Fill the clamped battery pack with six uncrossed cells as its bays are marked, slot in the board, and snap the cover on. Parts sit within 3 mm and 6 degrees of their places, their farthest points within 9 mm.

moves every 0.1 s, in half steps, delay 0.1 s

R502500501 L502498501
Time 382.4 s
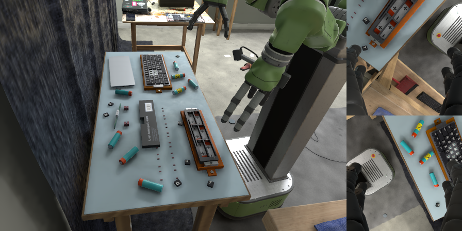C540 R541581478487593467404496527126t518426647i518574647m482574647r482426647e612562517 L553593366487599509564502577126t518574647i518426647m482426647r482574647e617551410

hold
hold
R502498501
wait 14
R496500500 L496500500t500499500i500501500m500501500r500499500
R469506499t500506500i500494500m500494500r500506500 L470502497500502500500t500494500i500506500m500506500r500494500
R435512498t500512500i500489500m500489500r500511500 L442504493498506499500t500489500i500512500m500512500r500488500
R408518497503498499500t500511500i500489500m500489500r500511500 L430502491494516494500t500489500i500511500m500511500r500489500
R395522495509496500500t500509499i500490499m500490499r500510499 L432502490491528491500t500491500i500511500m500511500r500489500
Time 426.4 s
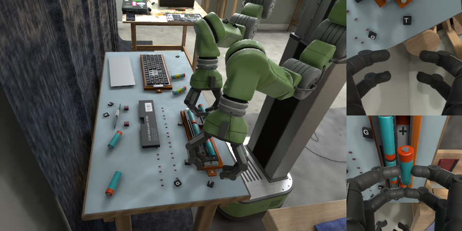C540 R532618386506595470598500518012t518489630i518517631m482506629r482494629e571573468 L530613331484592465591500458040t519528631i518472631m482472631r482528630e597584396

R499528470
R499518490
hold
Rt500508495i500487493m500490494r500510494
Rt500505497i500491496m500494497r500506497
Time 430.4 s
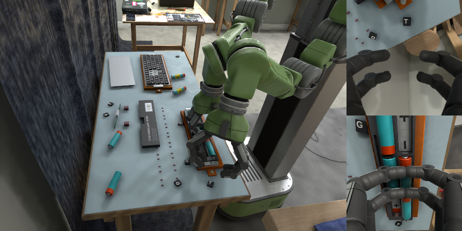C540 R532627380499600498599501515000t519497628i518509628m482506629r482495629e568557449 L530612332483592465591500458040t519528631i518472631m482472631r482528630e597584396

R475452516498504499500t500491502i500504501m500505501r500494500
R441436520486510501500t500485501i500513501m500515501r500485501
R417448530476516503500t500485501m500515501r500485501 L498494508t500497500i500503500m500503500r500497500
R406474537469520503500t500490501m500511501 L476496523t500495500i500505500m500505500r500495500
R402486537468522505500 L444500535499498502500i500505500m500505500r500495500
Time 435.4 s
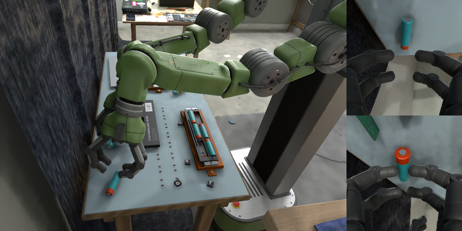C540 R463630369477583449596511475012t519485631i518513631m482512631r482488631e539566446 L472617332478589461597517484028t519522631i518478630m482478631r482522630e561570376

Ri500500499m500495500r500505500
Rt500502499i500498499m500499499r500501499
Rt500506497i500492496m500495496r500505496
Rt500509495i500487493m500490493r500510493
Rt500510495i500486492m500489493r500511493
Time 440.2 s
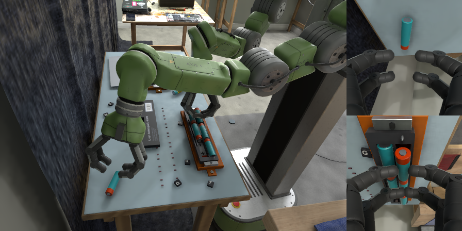C540 R531624394507591460598500518012t519485632i518513632m482506630r482494630e579588471 L472617332478589461597517484028t519522631i518478630m482478631r482522630e561570376

Ri500502500m500501500r500499500
R501500503496500500500t500498500i500503500m500502500r500498500
R501498503496500500500t500496500i500504500m500506500r500494500
R500496504t500505500i500495499m500497501r500502501
R498494504506502501500t500507500r500504501
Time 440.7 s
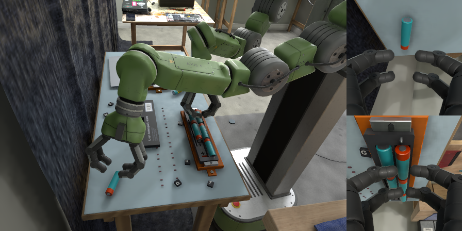C540 R531624394508589455598500518017t519483631i518516632m482510630r482490630e580589473 L472617332478589461597517484028t519522631i518478630m482478631r482522630e561570376

R497492501517500502500i500494499m500495500r500505500
R499492506525500505500t500500499i500494499m500497499r500504499
R500494512527500506500i500495500r500503499
R499494513527500506500i500495500
R499498513528500504500t500502500i500499499m500496498r500503498
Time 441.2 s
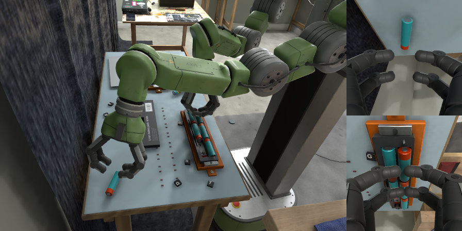C540 R530623396505596472598501518002t519488630i518507631m482507631r482494631e577586469 L472617332478589461597517484028t519522631i518478630m482478631r482522630e561570376

R500500512526500503500t500506498i500496496m500492495r500508495
R501502507525500505500t500509495i500491493m500487491r500513491
R502506505527500506500t500509495i500489493m500484490r500516490
R501508503525500505500t500504498i500495497m500490494r500510494
R502514501514500503500t500499501i500501501m500496498r500504498
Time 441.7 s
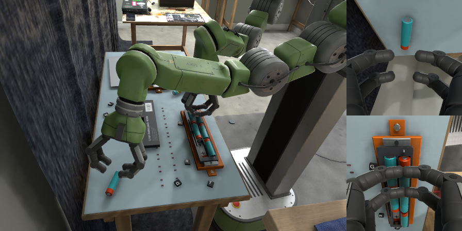C540 R530624399501600496598500518000t519493629i518504628m482506631r482494631e575581462 L472617332478589461597517484028t519522631i518478630m482478631r482522630e561570376

R503524499
R503532499r500503498
R503536499t500502499i500498499m500494497r500506497
R504536500t500505497i500493496m500489495r500511495
Rt500508496i500489495m500485493r500515493
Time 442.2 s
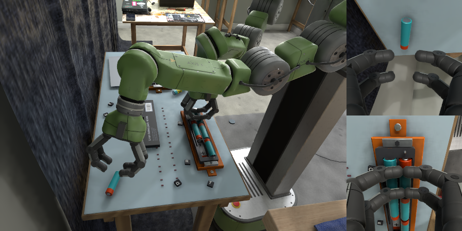C540 R529627398499600499598502518000t519492629i518505627m482506628r482494628e574581459 L473617332478589461597517484028t519522631i518478630m482478631r482522630e561570376

Ri500489495
Rm500484494
R504526502i500490496m500485494 L499504497
R494490503t500503499i500495499m500490497r500508497 L496512495
R477452504t500496502i500504502m500502501r500497501 L492524489500502500500
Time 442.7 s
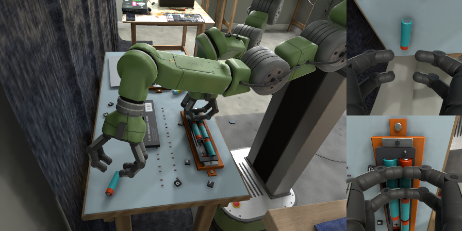C540 R529627398499600499598501518000t519493628i518504627m482506628r482495629e574581459 L473618332478589461597517484028t519522631i518478630m482478631r482522630e560570376

R444438501494504499500t500491502i500511502m500510501r500490501e465474485 L492536486500504500500e497498496
R418452503488506498500i500512503m500511501r500490501 L492540489500506500500t500497500i500503500m500503500r500497500
R405474507483506497500i500508502r500492501 L497540494500506500500t500495500i500505500m500505500r500495500
R399484508480508498500 L497532496t500495500i500505500m500505500
R397492509480508498500 L500528500i500505500m500505500r500495500
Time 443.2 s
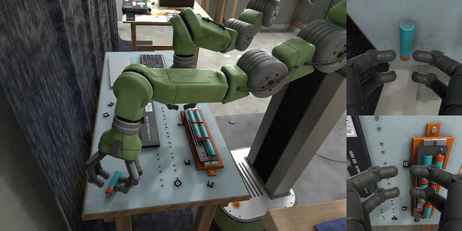C540 R510617398502600491599499514015t519484630i518516631m482516630r482484631e564576456 L470628329477590462597517481021t519518631i518482630m482482631r482518630e559570374

R396494506479508500500 L500516500t500497500i500505500m500505500r500495500
R396496506479508500500 L502508501t500497500i500505500m500505500r500495500
R396496506479508500500 Lt500501500i500500501m500505500r500495500
R396498506481508501500 Li500499500m500505500r500495500
R398502507480508503500 Lm500505500r500495500
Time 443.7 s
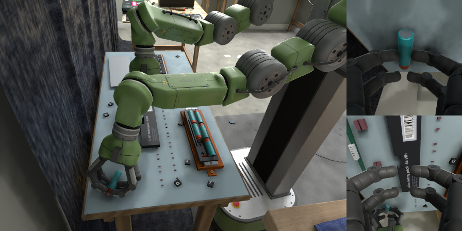C540 R482616399503596473600499507016t519484630i518516631m482517631r482483631e547571456 L470631329476589462597517480015t519516631i518485631m482489631r482511631e559570374

R409510507483506502500 Lm500505500r500495500
R425518507487506502500 Lm500505500r500495500
R448524503 Lt500495498i500505497m500503497r500497497
R470522501 Lt500492497i500510496m500507495r500493495
R490514501 Li500510496m500507495
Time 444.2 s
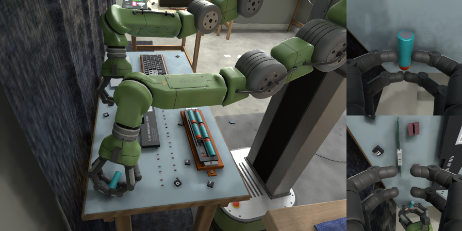C540 R462621400502593463600499502016t519484630i518516631m482517631r482483631e532562457 L470632329477589462597517480014t519515631i518486630m482494630r482506630e559570374

R499504502 Lt500494497m500507496r500493496
R504500502499500502500 Lt500494497i500510495
L503494504m500508496
L503482504t500493497r500492496
L507466504i500511495
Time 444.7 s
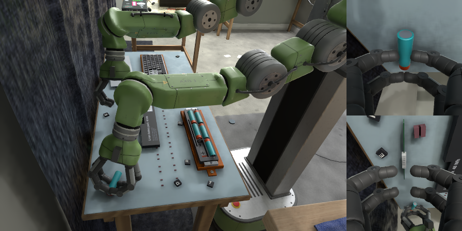C540 R461622400501593463600500502016t519484630i518516631m482517631r482483631e531561457 L470631329477589462597517480012t519514631i518486631m482494630r482506629e559570374

L518446508501498498500t500493496m500508495
L534434517502494496500i500511494r500491495
L557440529503490495500t500492495i500512493m500509494r500491494
L576458540504486493500i500514492m500511493r500489493
L587478546503484490500t500491494i500515491m500512492r500488492e544528524
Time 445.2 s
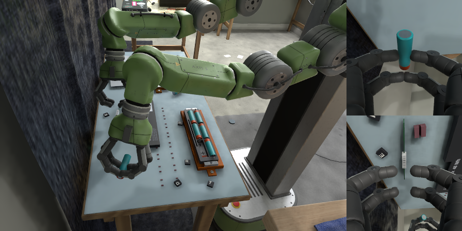C540 R461622400501593463600500502016t519484630i518516631m482517631r482483631e531561457 L479618333480591462598515485012t519514631i518486631m482494630r482506630e564572377

L591492546504482489500t500490494i500516491m500513492r500487492e545530522
L591498546506482489500
L591500546506482489500
L593502547506482489500
L593502547508484490500
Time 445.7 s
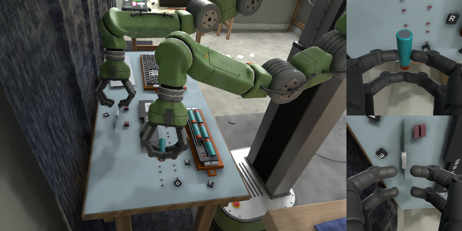C540 R461622400501593463600500502016t519484630i518516631m482517631r482483631e531561457 L500616344492593464600509499012t519514631i518486631m482494630r482506630e578579383

L591504546508484490500
L589508545506482489500
L579516539505484491500
L566524534506490494500
L546528523
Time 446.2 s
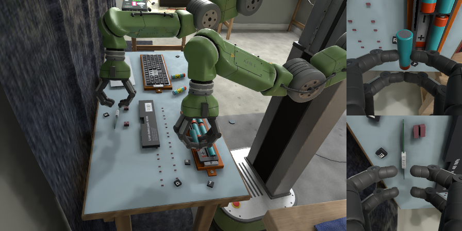C540 R461622400501593463600500502016t519484630i518516631m482517631r482483631e530561457 L525618356503595469599501514012t519514631i518486631m482494630r482506630e595581388

L527526513501496498500
L512516507
L504506505501500498500
hold
L502498501
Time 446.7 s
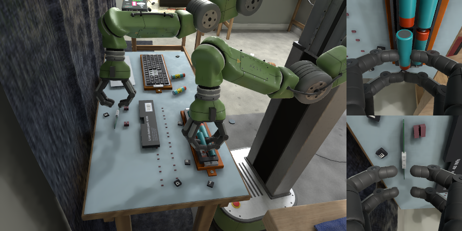C540 R461622400501593463600500502016t519484630i518516631m482517631r482483631e530561457 L530623359505595470599500516012t519514631i518486631m482494630r482506630e601583389

hold
L504504497504502500500
L505510496508506502500
L504508497508506502500
L503504499506502501500
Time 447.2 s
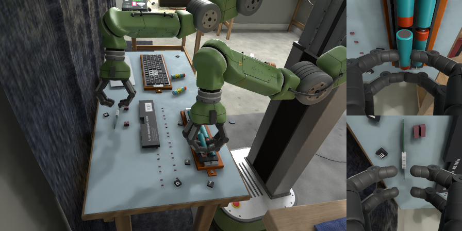C540 R461622400501593463600500502016t519484630i518516631m482517631r482483631e531561457 L530625358504596473599500513012t519514631i518486631m482494630r482506630e602583389

L504502497
L502500496
L503498495
L503498495497500501500t500493496i500512493m500510494r500490494
L503500499494500499500t500498499i500505498m500504498r500496498
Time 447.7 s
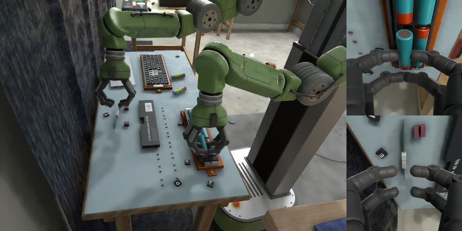C540 R461622400501593463600500502016t519484630i518516631m482517631r482483631e530561457 L531625357504597475599500513012t519514631i518486631m482494630r482506630e602583388

L501500503491500500500t500501500i500499500m500499500r500501500
L501500503494500499500t500501500
L503500504496500500500t500502500i500498500m500498500r500502500
L503498504496500500500t500503501i500497500m500498500r500502500
L502496505496500500500t499496500i500504499m500503500r500498500
